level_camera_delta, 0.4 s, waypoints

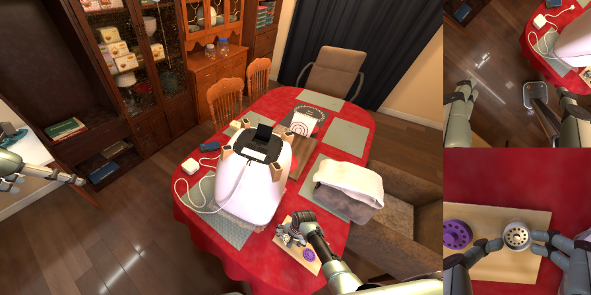R 322 903 264, 0 100 0, -84 1 54, 38, tips 0 -28 129, 12 27 131, -12 27 131. L -407 339 218, 4 97 25, 100 -5 3, 126, tips 0 75 145, 12 -74 147, -12 -74 147. Base. Camera 929, 0 71 70, 100 0 0

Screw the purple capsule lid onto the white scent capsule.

R509486493501499500491t500507499i500496499m500496499 L500500500500500500500 B500500500
